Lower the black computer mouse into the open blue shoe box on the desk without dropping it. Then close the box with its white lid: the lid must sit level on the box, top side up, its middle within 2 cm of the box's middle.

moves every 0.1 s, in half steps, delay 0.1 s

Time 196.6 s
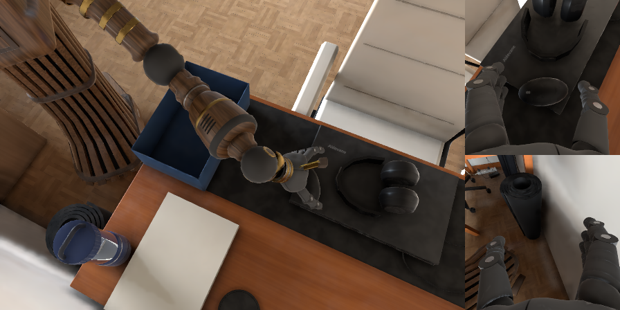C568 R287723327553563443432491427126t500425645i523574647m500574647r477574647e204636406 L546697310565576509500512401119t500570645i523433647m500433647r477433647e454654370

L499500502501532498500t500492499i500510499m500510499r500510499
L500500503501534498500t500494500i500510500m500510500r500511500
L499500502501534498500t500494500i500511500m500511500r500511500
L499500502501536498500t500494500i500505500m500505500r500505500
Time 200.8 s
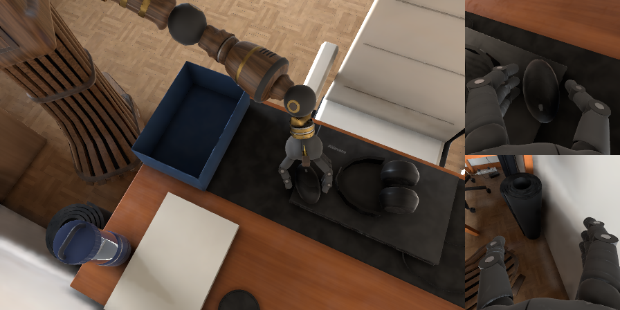C568 R287723327553563443432491427126t500425645i523574647m500574647r477574647e204636406 L542707310513575435403522505071t500541646i523453647m500453647r477458647e467653399

Lt500486501r500506502
Lt500486500r500507502
Lt500484499
Lr500511500
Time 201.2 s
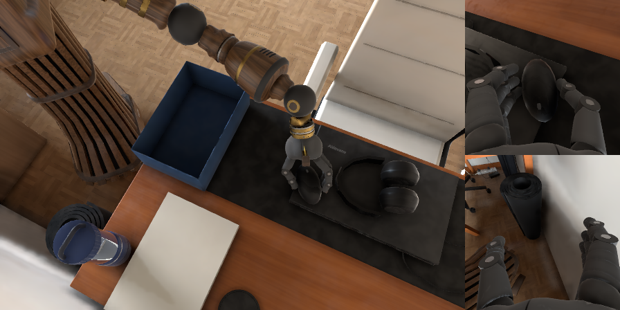C568 R287723327553563443432491427126t500425645i523574647m500574647r477574647e204636406 L542707310513575435403522505059t500530648i523453647m500453647r477457650e467653399

Lt500489499r500514500
Lt500491499r500516499
hold
hold
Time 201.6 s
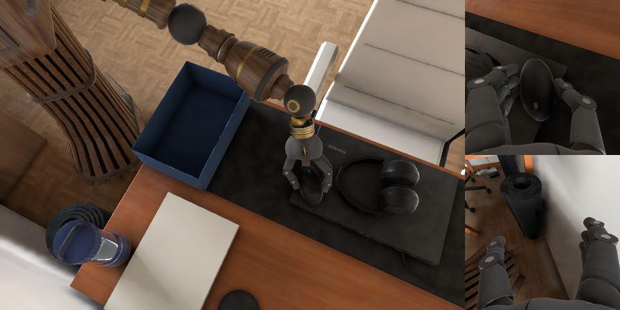C568 R287723327553563443432491427126t500425645i523574647m500574647r477574647e204636406 L542707310513575435403522505057t500528648i523453647m500453647r477455650e467653399

L500496500
L500492500
L500482500
L500472500
